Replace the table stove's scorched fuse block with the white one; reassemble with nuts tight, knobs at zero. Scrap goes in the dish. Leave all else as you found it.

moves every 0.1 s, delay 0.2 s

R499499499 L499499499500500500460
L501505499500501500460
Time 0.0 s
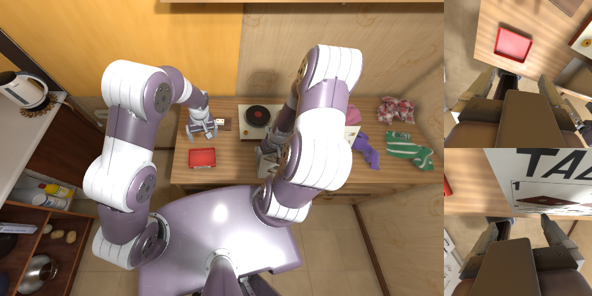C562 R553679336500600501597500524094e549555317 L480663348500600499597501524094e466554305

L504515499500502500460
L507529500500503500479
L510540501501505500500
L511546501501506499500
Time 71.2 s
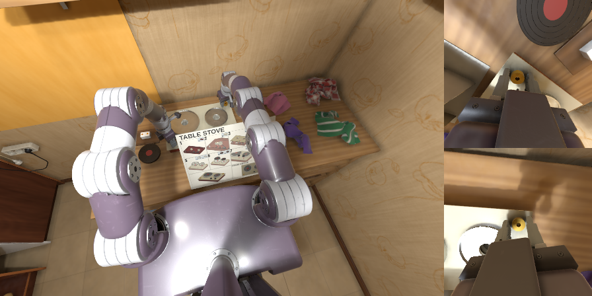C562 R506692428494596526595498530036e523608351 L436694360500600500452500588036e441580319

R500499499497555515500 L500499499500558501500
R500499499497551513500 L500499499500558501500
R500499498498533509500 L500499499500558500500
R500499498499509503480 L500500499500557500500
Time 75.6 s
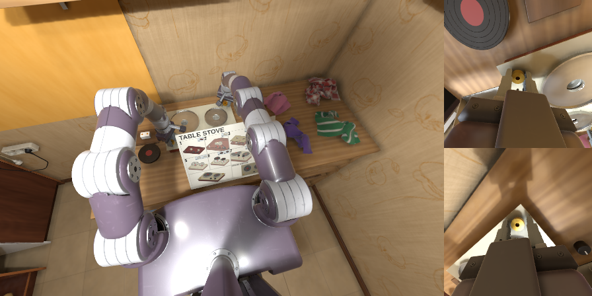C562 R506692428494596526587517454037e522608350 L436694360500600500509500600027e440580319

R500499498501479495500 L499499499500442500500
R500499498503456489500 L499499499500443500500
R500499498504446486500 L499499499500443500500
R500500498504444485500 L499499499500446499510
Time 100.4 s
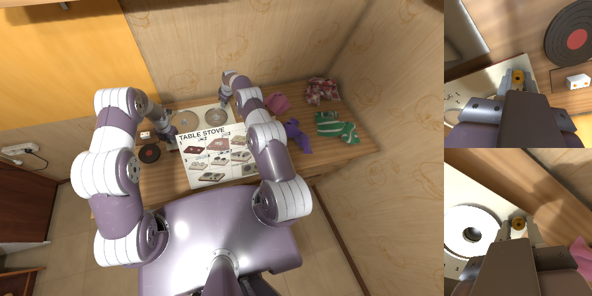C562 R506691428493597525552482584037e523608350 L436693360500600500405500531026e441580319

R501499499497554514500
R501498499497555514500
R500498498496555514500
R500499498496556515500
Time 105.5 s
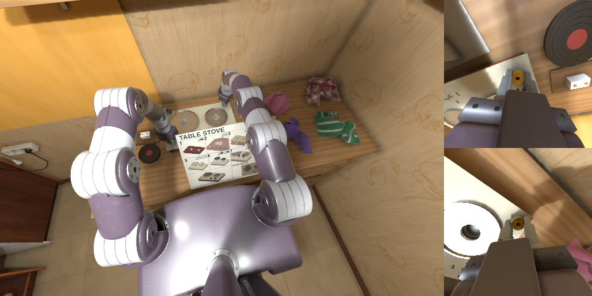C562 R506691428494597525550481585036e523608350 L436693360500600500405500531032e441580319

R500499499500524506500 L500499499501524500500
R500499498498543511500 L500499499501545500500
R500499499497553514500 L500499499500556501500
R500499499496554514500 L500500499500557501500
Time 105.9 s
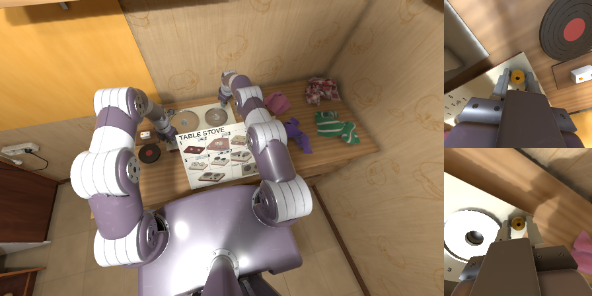C562 R506691428494596526576487564036e523607350 L436693360500600501420500561036e440580318

R500499499496555515500 L500500499500558500500
R500498498497555514500 L500499498500557500500
R501499498497556514500 L500499498500557501500
R500498498497552514500 L500499499500558501500
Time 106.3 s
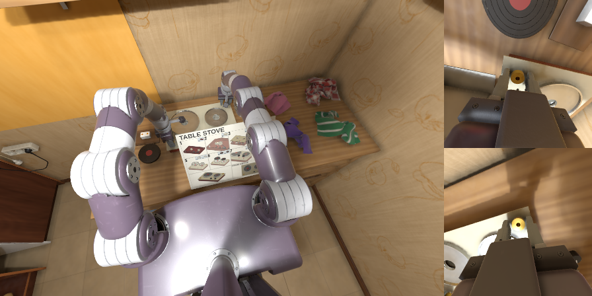C562 R506691428494596526599508491036e523608350 L436693360501600500491500600036e440580318

R500499498498533509500 L500499499500558500500
R500499499499509503480 L500499499500558500500
R500499499501479495500 L500499499500557501500
R501498498503457489500 L500499499500557501500
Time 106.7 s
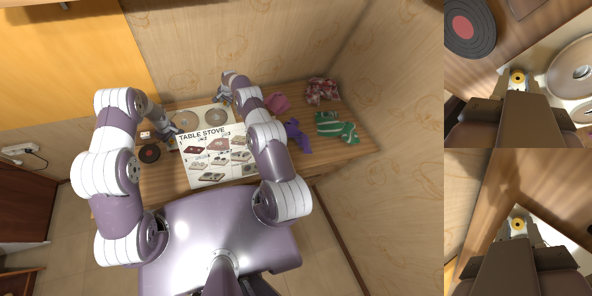C562 R506691428494596526582520446036e523608350 L436693360501600500568499573036e440580318

R500498498504446486500 L500499499500558501500
R500499498504448486500 L500499499500557500500
R500497498502466491500 L500499499500557500500
R500496498501487496500 L500500499500557501500
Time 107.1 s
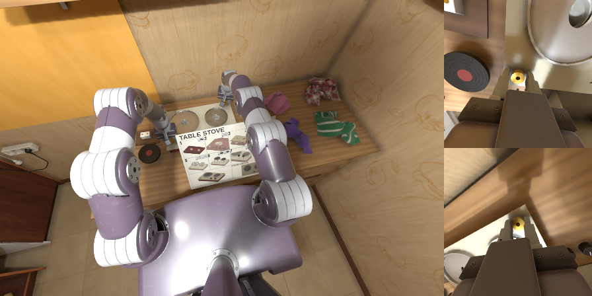C562 R506690428494596526599504510026e523607350 L436693360500600500600500499036e440580318

R501497498500498499500 L500500499500558501500
R501497498 L500499499500558501500
L500498499501557500500
L500499499501557500500
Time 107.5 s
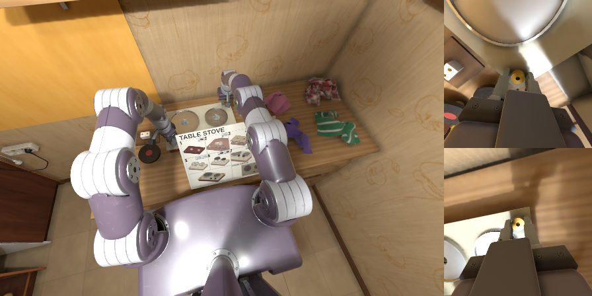C562 R506690428494596526598500521026e523607350 L436693360500600500566500425036e441580318

L500499499500557501500
L500499499500557501500
L500499499500557501500
L500499498500558500500
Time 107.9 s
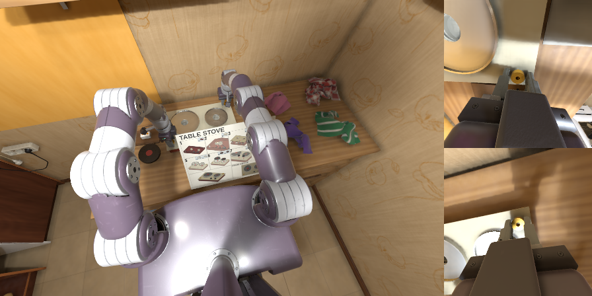C562 R506690428494596526598500521026e523607350 L436693360500600500489500401036e441580318

L500499499500558500500
L500499499501553500500
L500499499501534500500
L500499499500510500480
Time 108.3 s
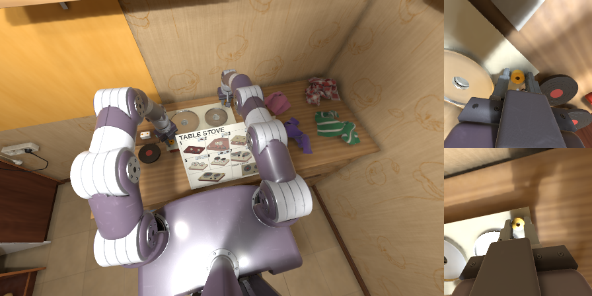C562 R506690428494596526598500521026e523607350 L436693360500600500420500440036e440580318

L500499499500479500500
L500500499500455500500
L500499499500443500500
L500499499500442500500
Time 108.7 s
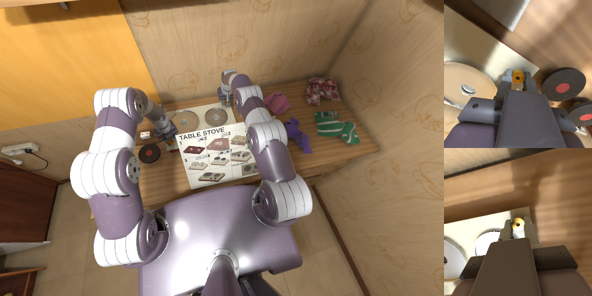C562 R506690428494596526598500521026e523607350 L436693360500600500434500425027e440580318

L500500499500443499500
L500500499500442499500
L500500499500442499500
L500500499500443499500
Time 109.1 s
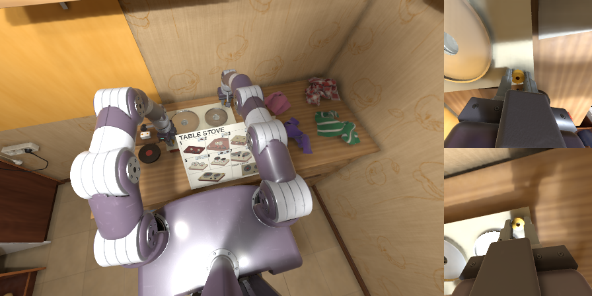C562 R506690428494596526598500521026e523607350 L436693360500600500512500401027e440580319

L500500499500442499500
L500500499500442499500
L500499499500442499500
L500499499500443499500
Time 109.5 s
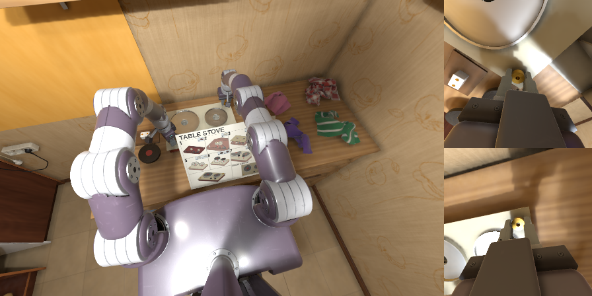C562 R506690428494596526598500521026e523607350 L436693360500600500582500442027e440580319

L500499499500442499500
L500499499500442499500
L500499499500443499500
L500499499500442499500
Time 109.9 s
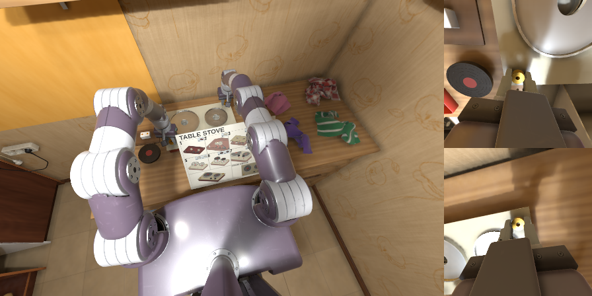C562 R506690428494596526598500521026e523607350 L436693360500600500598500522027e441580318

L500499499501442499500
L500499499501442499500
L500499499501443499500
L500500499501442499500
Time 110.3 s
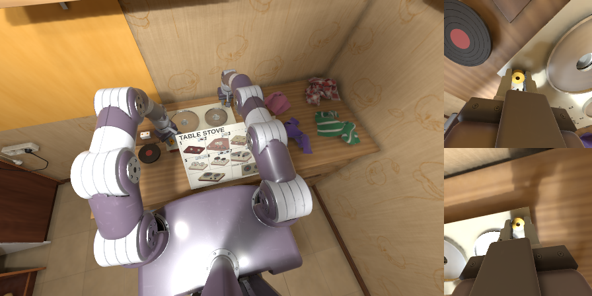C562 R506690428494596526598500521026e523607350 L436693360499600500549501587027e441580318

L500500499501442499500
L500499499501442499500
L500499499501443499500
L500499499501443499500
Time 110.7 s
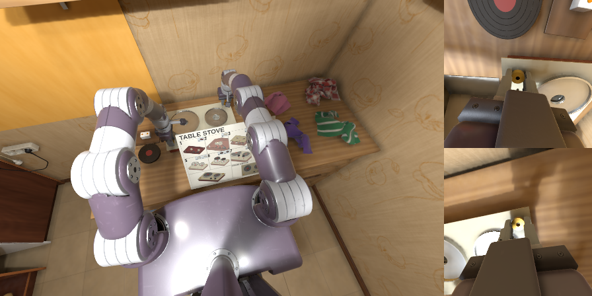C562 R506690428494596526598500521026e523607350 L436693360500600499468501595027e441580319

L500499499500442499500
L500499499500446500500
L500498499500466500500
L500496499500487500500
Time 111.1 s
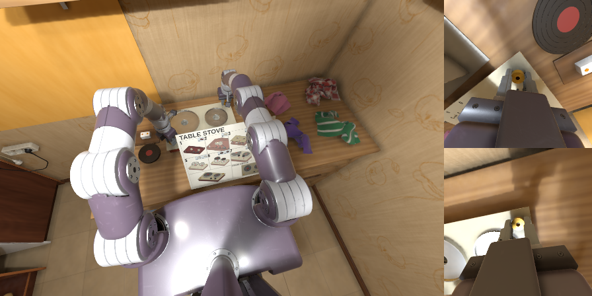C562 R506690428494596526598500521026e523607350 L436693360501600500409501541027e440580318

L500496499
hold
hold
R500495498 L500495499
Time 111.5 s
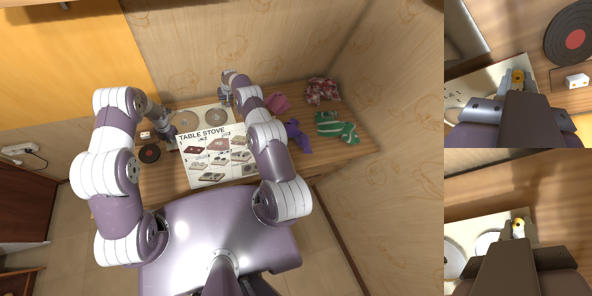C562 R506690428494596526598500521026e523607350 L436692360501600500405501530027e440579318

R502491497 L499491497
R509489492 L498488488
R517489487 L497489478
R527494478 L495493466
R535499472 L494498456
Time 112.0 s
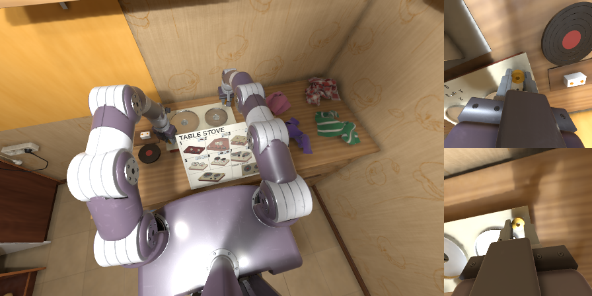C562 R509687426494596526598500521026e525599349 L436689357501600500405500531027e440574315

R540503469 L493502451
R539506470 L493505452
R534511473 L493512461
R528517478 L495520471
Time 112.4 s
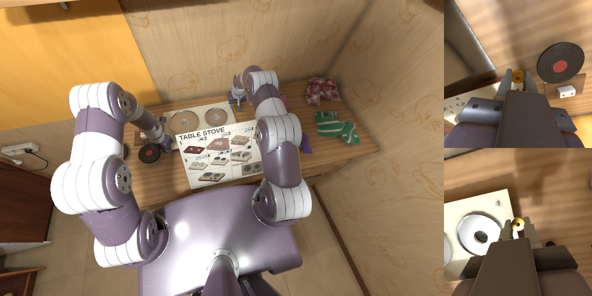C562 R523687415494596526598500521026e533587346 L433689339501600501405500531027e437568309

R518525486 L497529483
R509531493 L499533493
R503529497 L500530498
R500523498 L500524499
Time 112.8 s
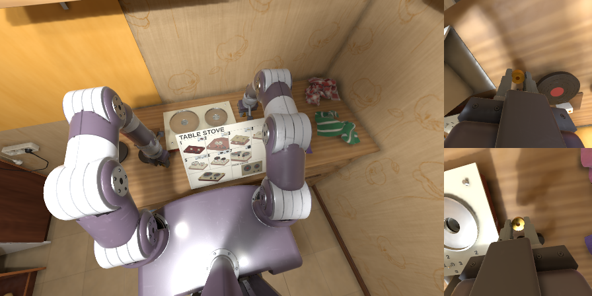C562 R533696408494597525598500521026e538591347 L431698329501600499405501531027e435576311

R500513499 L500515499
R500507499501500500518 L500507498501500500517
hold
L500501499
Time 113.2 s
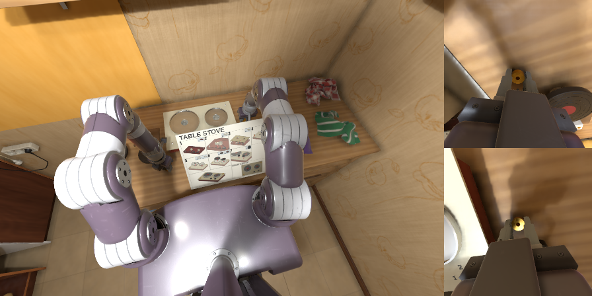C562 R534705408494596526598500521026e538597347 L431707329501600500405501530028e434582313

hold
hold
hold
R500499498
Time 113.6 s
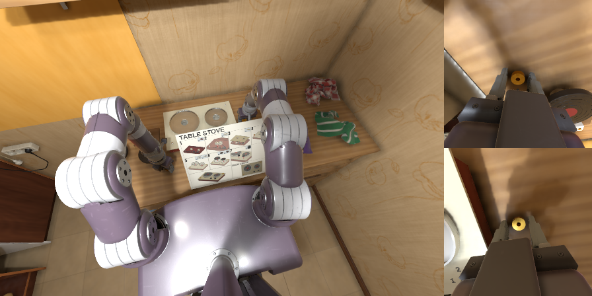C562 R533706408494596526598500521044e538597348 L431708329501600500405501531044e434583314

hold
hold
L500494499
L500487499
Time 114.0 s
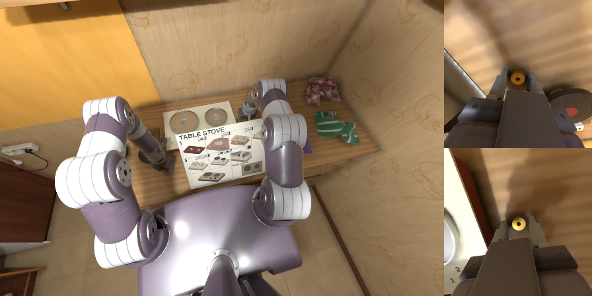C562 R533706408494596526598500521044e538597348 L431708329501600500405501531044e434583314

L500477499
L500469500
L499466501500504500500
L498469503500511500500
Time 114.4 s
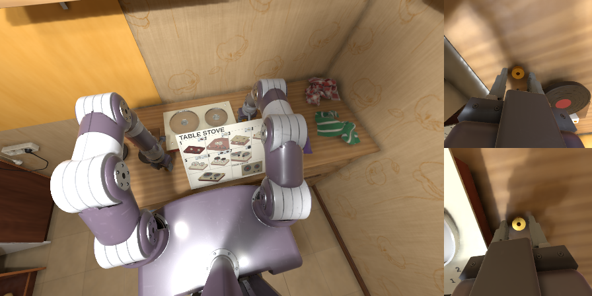C562 R533706408494596526598500521044e538597348 L431699329501600501405500530044e435575310

L497478508500523499500
L496487512500534499540
L495493516501542499540
L494496518501546498540
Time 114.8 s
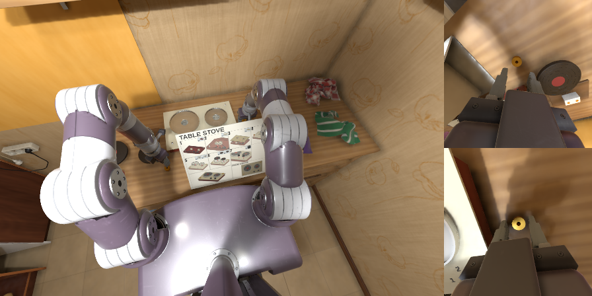C562 R533706408494596526598500522044e538597348 L430690332502600501418501558044e435568307

L494498518502548498516
L494498519503550499500
L494498519504549499500
R500498499 L494498519504549499500
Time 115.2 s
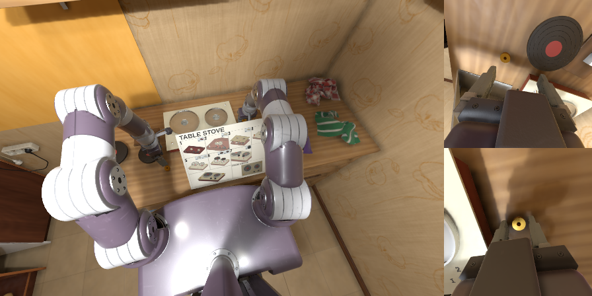C562 R533706408494596526598500521044e538597348 L428689340505600501474500597090e433570308

R500494499 L494499518504549499500
R500488499 L494498518505549499500
R500478499 L494498518505549499500
R500471499500499500500 L494499518505549499500
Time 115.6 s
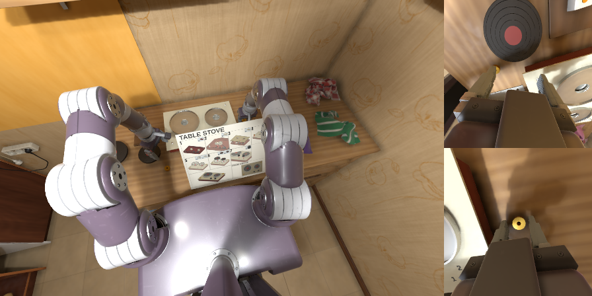C562 R533703408494596526598500522044e538595347 L426689348509600502544494590090e431573310

R499469499500494499500 L494500518506549499500
R497472499499487498500 L494501518507549499500
R495480498499476496500 L494502518507548500500
R493488497500466495540 L494502518507548500500
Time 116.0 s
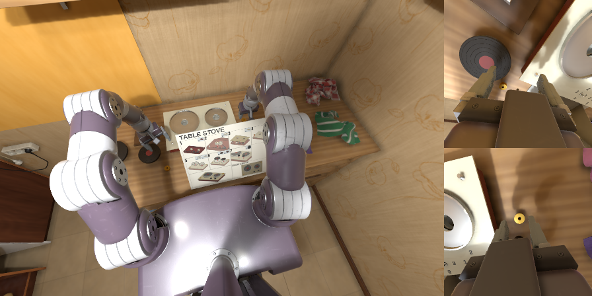C562 R533692408493596526595498530044e538586345 L423689357513599503592487538090e428578313

R492495496501459495540 L495502519508548500500
R492498497502455495540 L495502519509549500500
R492501496502454494500 L494502518509549500500
R493504496503455495500 L494502517509548500500
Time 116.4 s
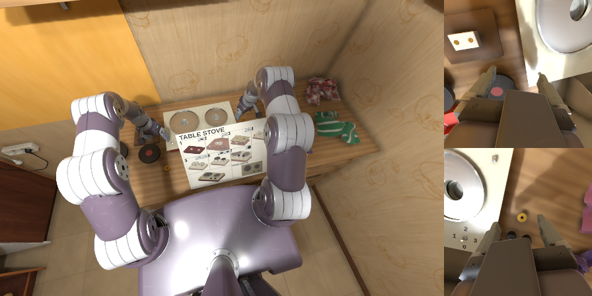C562 R530689406488597521564491576090e538585344 L421690365516599504594486468090e427584316

R493505497504455496500 L494502518510547500500
R494507497504457497500 L495503517510546500500
R494512496504465498500 L496508514509539501500
R495516497503474498500 L497513511507529501500
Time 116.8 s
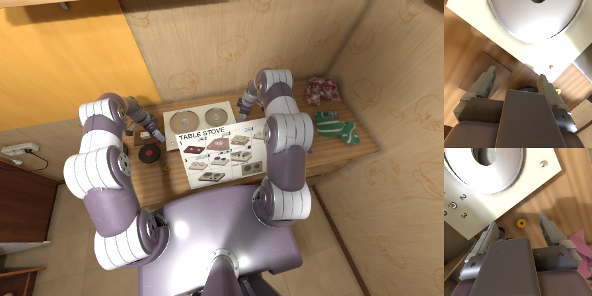C562 R527691405482597516504484599090e538588345 L418691373520598504551494414090e424592319

R495517497502486499500 L501516507504517501500
R494515497501494500500 L505516503502508500500
R493509497 L508510502
R492503497 L509504501
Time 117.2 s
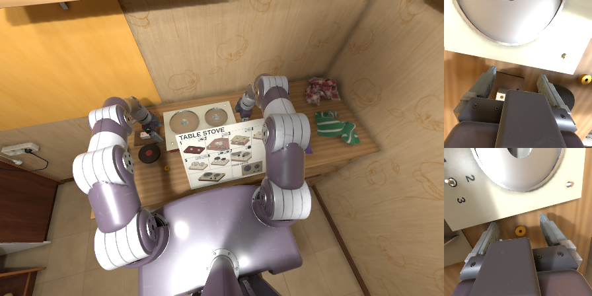C562 R525698404480597514479482596090e538595346 L419698376521598504524499403090e424600321

R493500497 L507500500
L504499500
R497499498
hold
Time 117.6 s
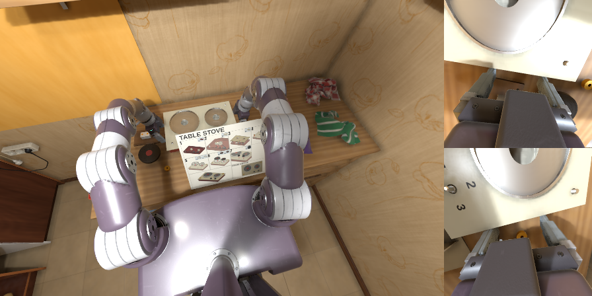C562 R522700404480597514479482596090e536595346 L421699377520598505524500403090e425601322

hold
L503499500
hold
R496497498 L504497500
R496495497 L505495500
R495490497 L505490500
R496486497 L506485500
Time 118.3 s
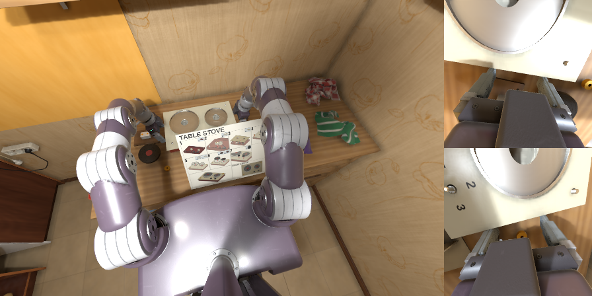C562 R522699404481597514479482596090e536595346 L421699377520598505524500403090e426600321

R497483498 L507483501
R499485499 L509484501
R503488501 L513487503
R507492502 L517491505
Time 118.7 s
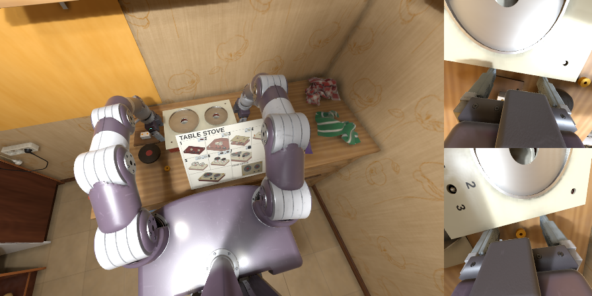C562 R523695404481597515479482596090e536591345 L421695377519598504524500403090e426596321

R512495504 L522494507
R516496505 L527495508
R520497506 L531496509
R523498508 L534497511
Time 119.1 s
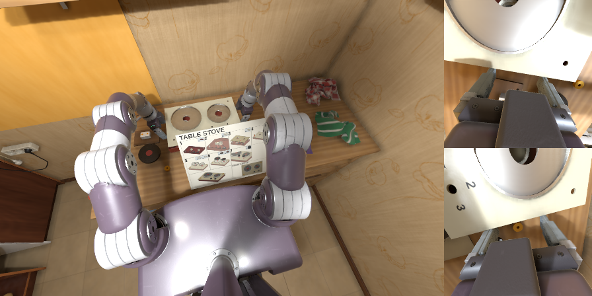C562 R528693406481597514479482596090e540591345 L427692379519598504524499403090e430595322

R523499508 L535497511
R523499508 L535497511
R523498508 L535497511
R522499507 L534498511
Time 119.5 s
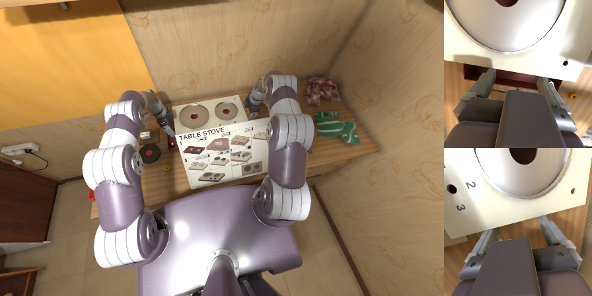C562 R540692410481597514479482596090e547595347 L438692383519598504524499403090e437597324

R518501506 L530499510
R514503504 L526501508
R507505502 L519503505
R501506500 L513504503
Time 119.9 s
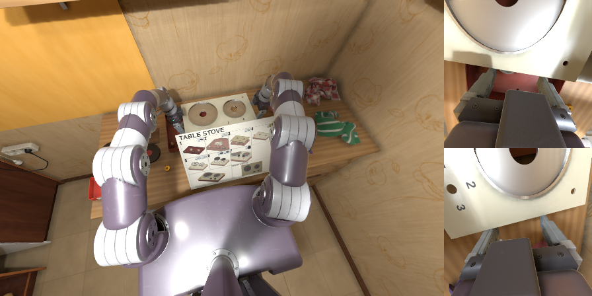C562 R550693414481597514479482596090e552600348 L448693387518598504524499403090e442600326

R496505498 L508503501
R495502498 L507501501
hold
hold
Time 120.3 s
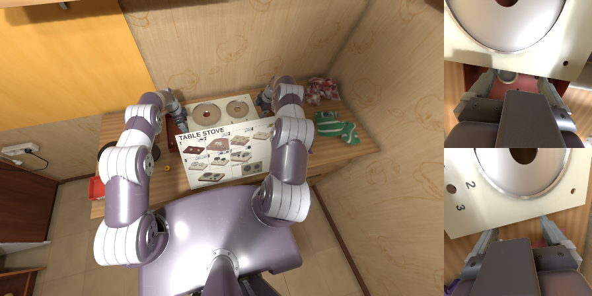C562 R553696415482597514479482596090e553604348 L451696388519598504524499403090e443603326

hold
L506499500
hold
R497500499 L503499500
R501500500 L500499498
R504499501 L497498493
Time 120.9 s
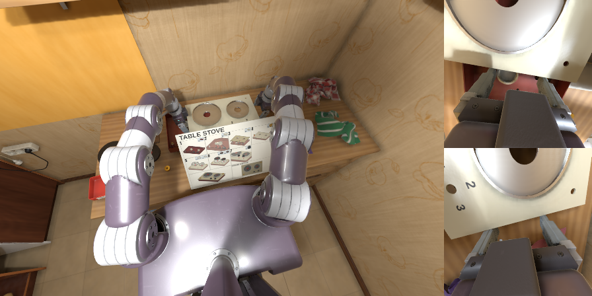C562 R554696415482597513479483596090e554605349 L452696388519598504524499403090e443603327

R507499502 L495498485501500499460
L497497476501500500460
R502498499 L502496468500500500471
L504496467
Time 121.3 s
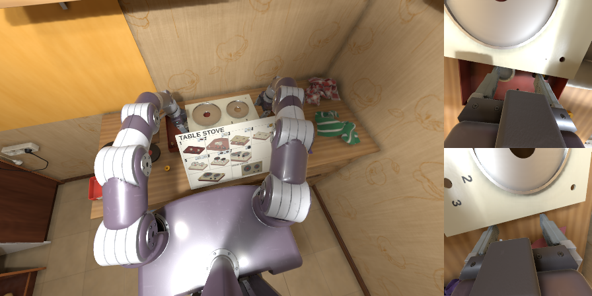C562 R555697416480597514479482596090e555606349 L450696383520598506524501403050e442597324

L504498471
L503500479
L502500488
L501500495
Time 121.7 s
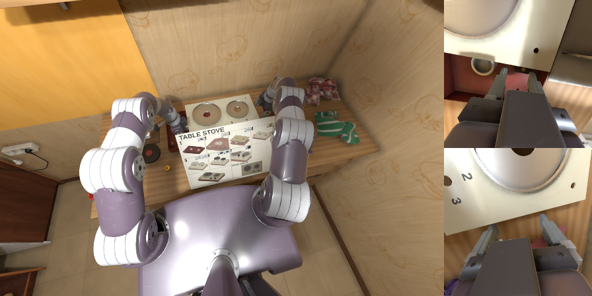C562 R556696416480597514479482596090e555606349 L452695372520598506524501403046e443589320

hold
hold
hold
hold
hold
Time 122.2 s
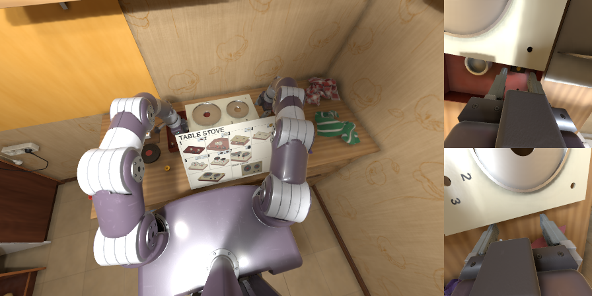C562 R556696416480597514479482596090e555606349 L453695371520598505524500403046e443589320

R499498499 L499499499
R498498499 L498499499
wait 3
L502507499
L505514499
L506515499
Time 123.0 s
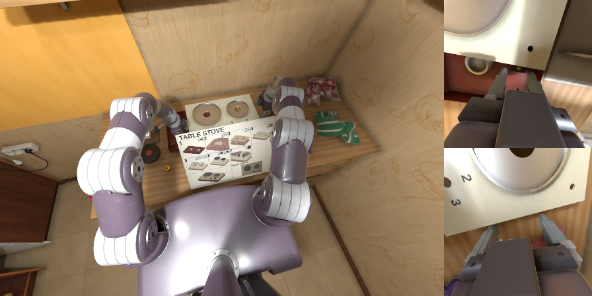C562 R555696416480597514479482596090e555606349 L452695371520598505524500403046e443590320

L504510500
L502505500
hold
hold
